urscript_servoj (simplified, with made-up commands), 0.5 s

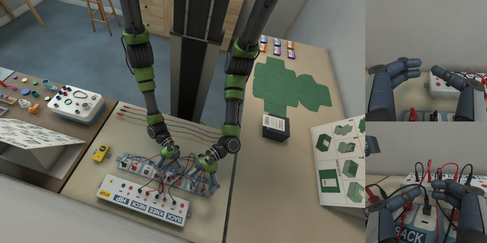R joints -34 4 42 151 -44 -68, 510 62 73, 97 25 -7, 25 -97 3, 18, tips 0 -18 130, 12 17 131, -12 17 130. L joints 11 -12 76 105 -54 -29, 545 196 148, 100 -1 -7, -1 -100 -4, 18, tips 0 18 129, 12 -17 131, -12 -17 131. Torso joints 787. Base. Camera 664 124 810, -52 -10 -85, -28 96 6
right: servoj([-0.6015, 0.0647, 0.7317, 2.6269, -0.7661, -1.1939])
right: rq_move(219)
right: set_thumb([0.000, -0.018, 0.130])
right: set_index([0.012, 0.017, 0.131])
right: set_middle([-0.012, 0.017, 0.130])
left: servoj([0.1892, -0.2147, 1.3204, 1.8333, -0.9361, -0.5069])
left: rq_move(219)
left: set_thumb([0.000, 0.018, 0.129])
left: set_index([0.012, -0.017, 0.131])
left: set_middle([-0.012, -0.017, 0.131])
set_torso([0.787])
set_base([0.000, 0.000, 0.0000])

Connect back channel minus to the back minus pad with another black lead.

right: servoj([-0.6008, 0.0711, 0.7144, 2.6317, -0.7755, -1.2015])
right: rq_move(220)
right: set_index([0.012, 0.018, 0.131])
left: servoj([0.1879, -0.2123, 1.3113, 1.8385, -0.9362, -0.5146])
left: rq_move(220)
set_torso([0.813])
set_base([0.000, 0.000, 0.0001])
